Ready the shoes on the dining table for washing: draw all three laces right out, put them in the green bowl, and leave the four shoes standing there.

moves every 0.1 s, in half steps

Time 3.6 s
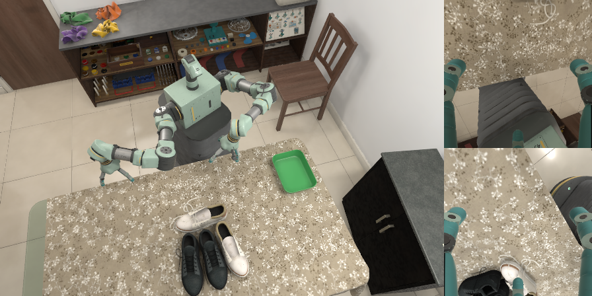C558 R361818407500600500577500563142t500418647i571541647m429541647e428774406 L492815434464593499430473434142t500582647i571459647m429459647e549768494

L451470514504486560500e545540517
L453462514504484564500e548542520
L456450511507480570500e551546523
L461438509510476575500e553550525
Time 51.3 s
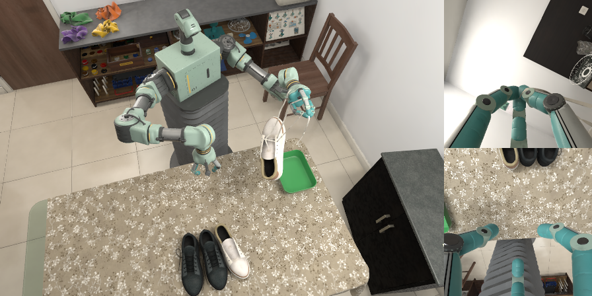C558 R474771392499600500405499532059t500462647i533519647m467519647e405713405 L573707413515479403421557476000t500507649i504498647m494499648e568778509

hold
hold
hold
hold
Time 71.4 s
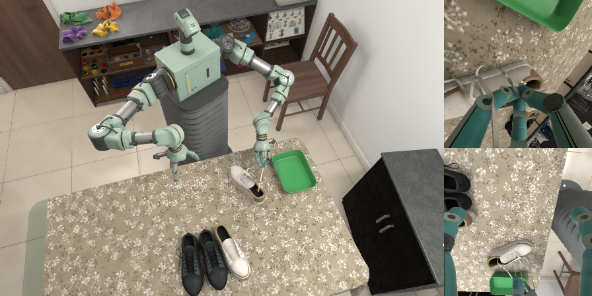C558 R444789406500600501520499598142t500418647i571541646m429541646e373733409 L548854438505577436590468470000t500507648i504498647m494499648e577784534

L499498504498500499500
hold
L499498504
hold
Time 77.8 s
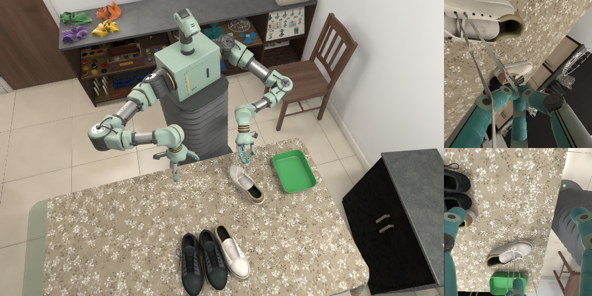C558 R444789406500600501520499598142t500418647i571541646m429541646e374733409 L522819425506569428595475484000t500507648i504498648m494499648e571777514

hold
hold
hold
hold
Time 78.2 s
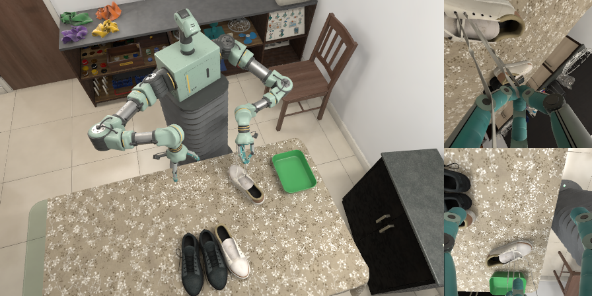C558 R444789406500600501520499598142t500418647i571541646m429541646e374733409 L522819425506569428595475484000t500507648i504498647m494499648e571777514

hold
hold
hold
hold
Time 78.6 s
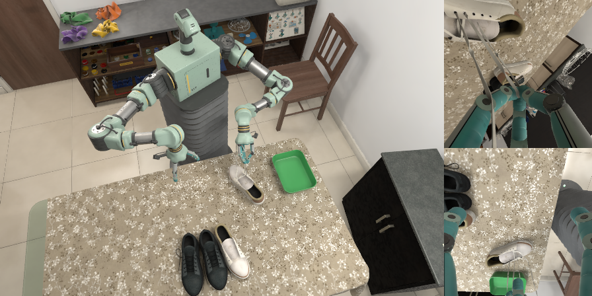C558 R444789406500600501520499598142t500418647i571541646m429541646e374733409 L522819425506569428595475484000t500507648i504498648m494499648e571777514

hold
hold
hold
hold
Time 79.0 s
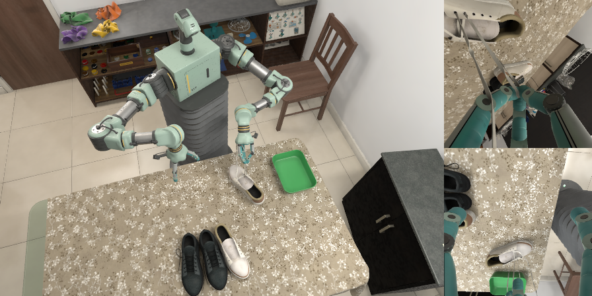C558 R444789406500600501520499598142t500418647i571541646m429541646e374733409 L522819425506569428595475484000t500507648i504498647m494499648e571777514

hold
hold
hold
hold
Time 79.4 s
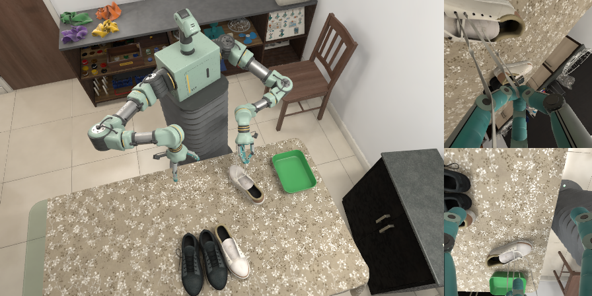C558 R444789406500600501520499598142t500418647i571541646m429541646e374733409 L522819425506569428595475484000t500507648i504498647m494499648e571777514

hold
hold
hold
hold
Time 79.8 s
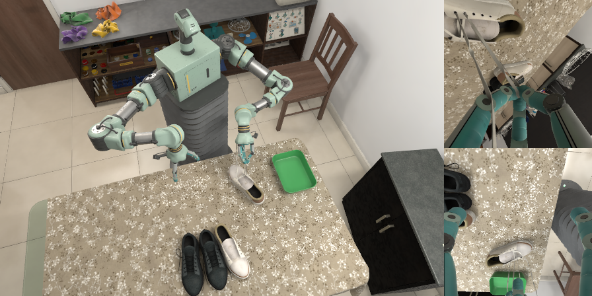C558 R444789406500600501520499598142t500418647i571541646m429541646e374733409 L522819425506569428595475484000t500507648i504498648m494499648e571777514

hold
hold
hold
hold
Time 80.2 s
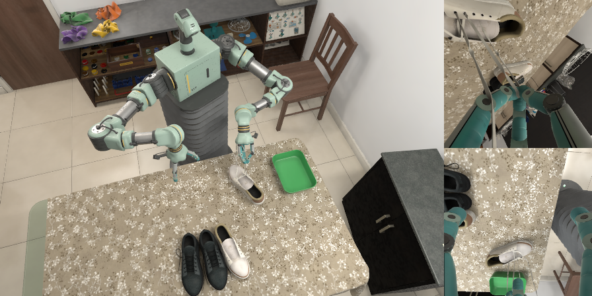C558 R444789406500600501520499598142t500418647i571541646m429541646e374733409 L522819425506569428595475484000t500507648i504498648m494499648e571777514

hold
hold
hold
hold
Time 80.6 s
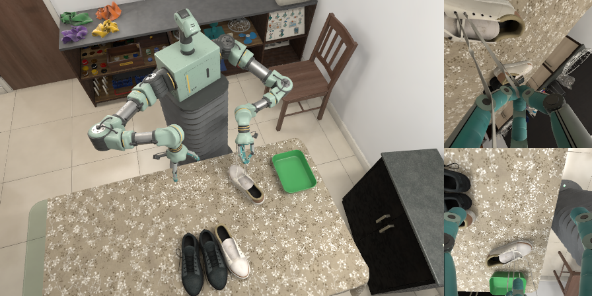C558 R444789406500600501520499598142t500418647i571541646m429541646e374733409 L522819425506569428595475484000t500507648i504498648m494499648e571777514

hold
L490518505506502500500
L480538504511504497500
L469558505516504497500
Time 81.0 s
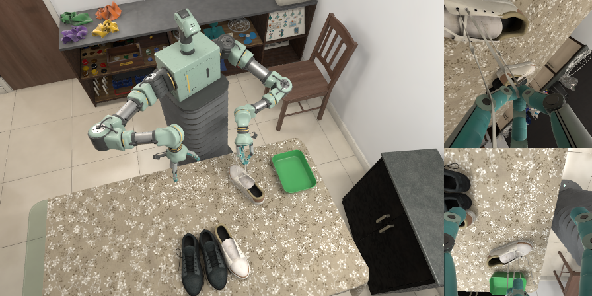C558 R444789406500600501520499598142t500418647i571541646m429541646e374733409 L521822426506571430595475482000t500507648i504498648m494499648e571778514

L463564503516506497500
L452558499516506495500
L439552495516508495500
L427544491517510493500
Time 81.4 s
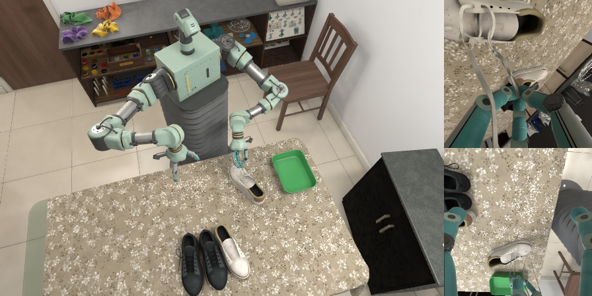C558 R444789406500600501520499598142t500418647i571541646m429541646e374733408 L515830425506576435594474478000t500507648i504498647m494499648e566781508

L424540488517510493500
L422538487515510492500
L421538489514510494500
L426546489514510494500
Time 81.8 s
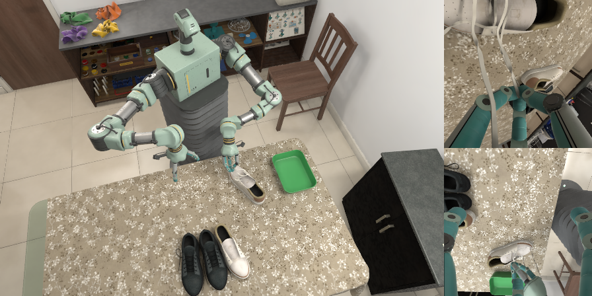C558 R444789406500600501520499598142t500418647i571541646m429541646e374733408 L502838423505582442591473470000t500507648i504498647m494499648e557783499

L434558491514510494500
L440568491514512494500
L442572492512512495500
L444572492512512495500
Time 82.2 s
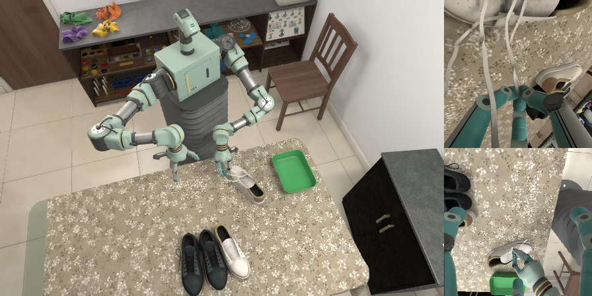C558 R444789406500600501520499598142t500418647i571541646m429541646e374733408 L492848421504586448589473463000t500507648i504498647m494499648e547787493

L446568491512510495500t500472481i469517472m533517471
L459550495t500483488i481511483m522510482
L475528498505504497500t500507497i506496497m496495496
Lt500523499i522487500m482487500
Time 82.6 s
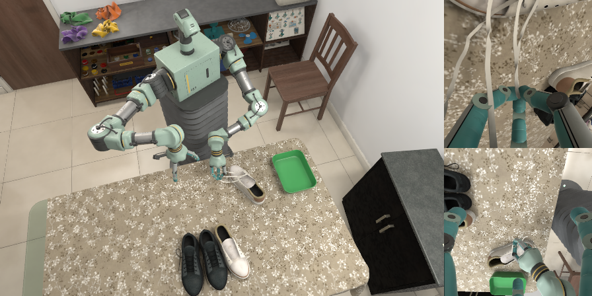C558 R443789406500600501520499598142t500418647i571541646m429541646e374733408 L487856420504588452587473458000t500510646i506497645m493497645e540791490

Lt500522500i522487500m479485500
Lt500521500i522488501m479487501
L501498503t500508500i510494501m489494500
Lt500503500i505497501m496498500
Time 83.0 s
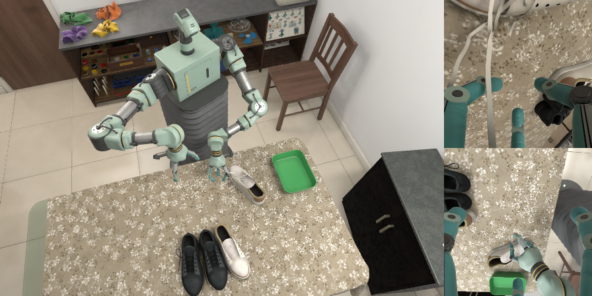C558 R444789406500600501520499598142t500418647i571541646m429541646e374733408 L486856420504588452587473458050t500534647i528484647m471483647e539791490

Li501499500
hold
hold
hold
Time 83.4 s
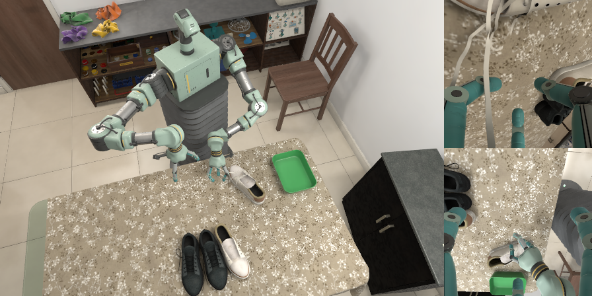C558 R444789406500600501520499598142t500418647i571541646m429541646e374733408 L486856420504588452587473458051t500533647i529483646m471483647e539791490

hold
hold
hold
hold
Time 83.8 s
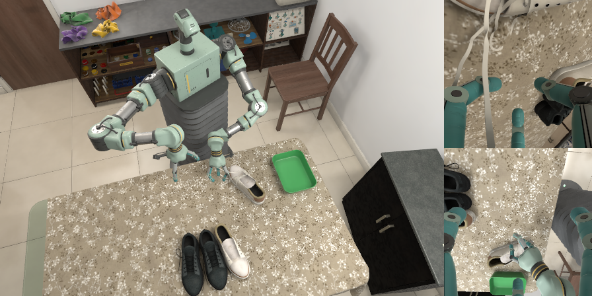C558 R444789406500600501520499598142t500418647i571541646m429541646e374733408 L486856420504588452587473458051t500533647i529483646m471483647e539791490

hold
hold
hold
hold
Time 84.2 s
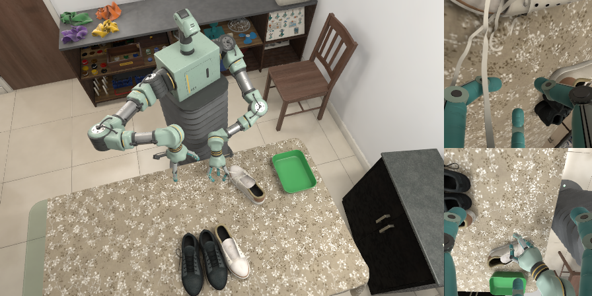C558 R444789406500600501520499598142t500418647i571541646m429541646e374733408 L486856420504588452587473458051t500533647i529483646m471483647e539791490

hold
hold
hold
hold
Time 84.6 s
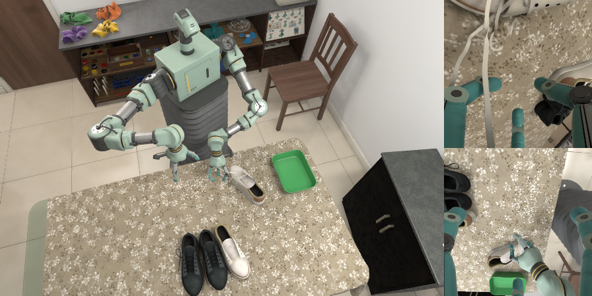C558 R444789406500600501520499598142t500418647i571541646m429541646e374733408 L486856420504588452587473458051t500533647i529483646m471483647e539791490

hold
L526476511509492505500t500502500i502499500m498499500
L553454519518484508500
L576432527526476511500
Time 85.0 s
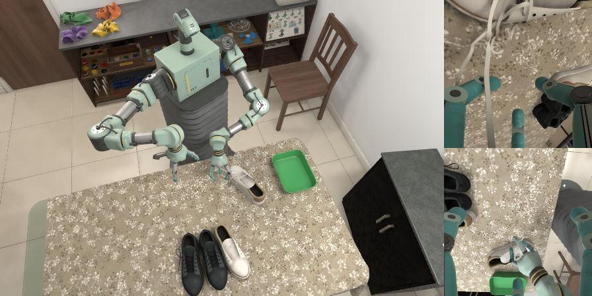C558 R443789406500600501520499598142t500418647i571541646m429541646e374733408 L489854421504589455588476460053t500535647i530483646m470483647e541789490

L585424530530474512500
L586420532530472512500
L588422533530470512500
L588434533530466512500
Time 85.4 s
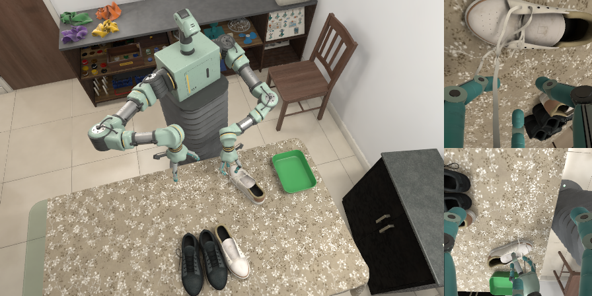C558 R444789406500600501520499598142t500418647i571541646m429541646e374733408 L503842426504596471595488472055t500535647i531482646m469482647e551778491

L588448535532462512500
L589460535532458512500
L589464535532456510500
L588466535530456510500
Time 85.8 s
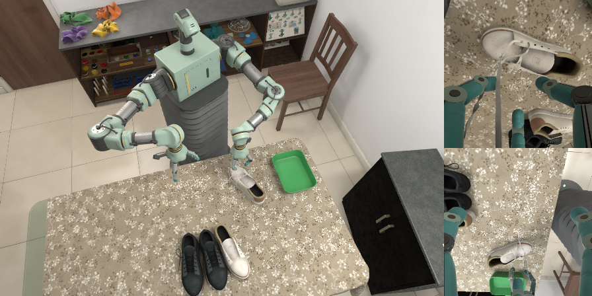C558 R444789406500600501520499598142t500418647i571541646m429541646e374733408 L515837431502599486599496488055t500535647i531482646m469482647e558769494

L588468535529458507500
L587480530519470506500
L588492526508484502500
L589504524496496499500
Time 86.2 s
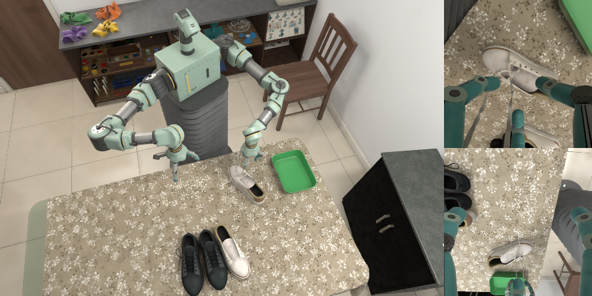C558 R444789406500600501520499598142t500418647i571541646m429541646e374733408 L530834436500600498600500506055t500535647i531482646m469482647e563764497

L589510524490502497500
L589512524489504496500
L586512521486506498500
L581514509477514495500
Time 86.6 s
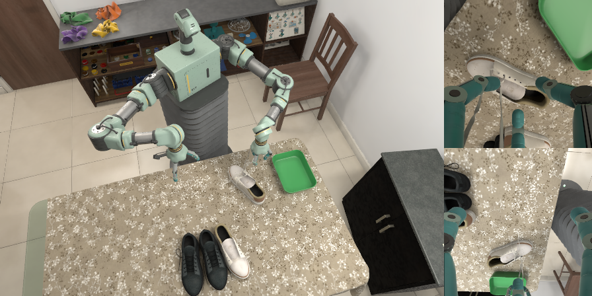C558 R444789406500600501520499598142t500418647i571541646m429541646e374733409 L543836438502600492600499504055t500535647i531482646m469482647e570766506

L575516497466524489500
L569520487459532485500
L565518481454536481500
L564516479452536480500
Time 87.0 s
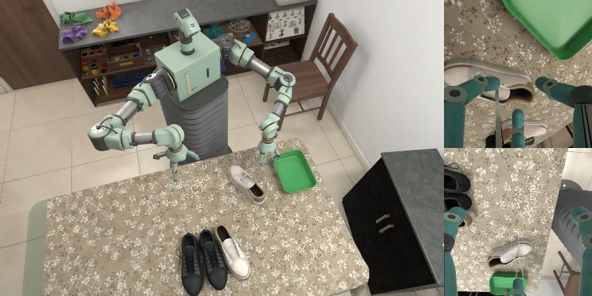C558 R444789406500600501520499598142t500418647i571541646m429541646e373733409 L553839436505596471599491490055t500535647i531482646m469482647e574773517

L564514479452536478500
L563512480452534474500
L563512480452534472500
L562510482453532470500
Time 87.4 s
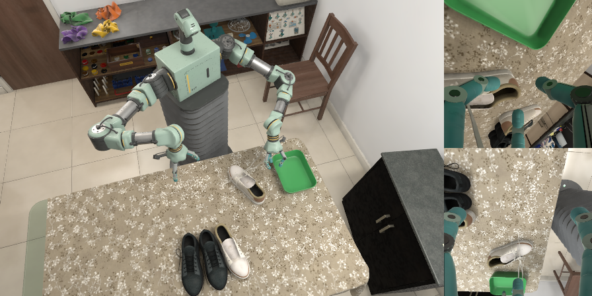C558 R444789406500600501520499598142t500418647i571541646m429541646e373733409 L562841432509587451595477478055t500535647i531482646m469482647e577780528

L562506484453530470500
L554498488456522473500
L543488491461514479500
L533480494463508484500
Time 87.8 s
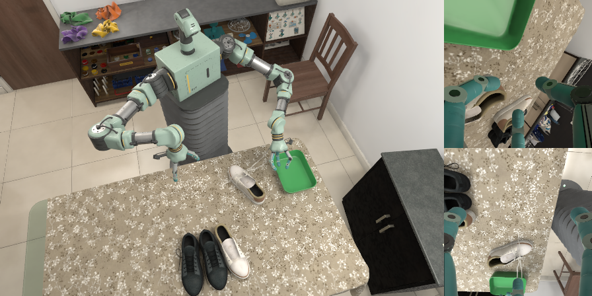C558 R444789406500600501520499598142t500418647i571541646m429541646e373733409 L571841428513570430586457473055t500535647i531482646m469482647e577786537

L527476494466506487500
L527474496466504489500
L527474496466504489500
L528474498466504489500
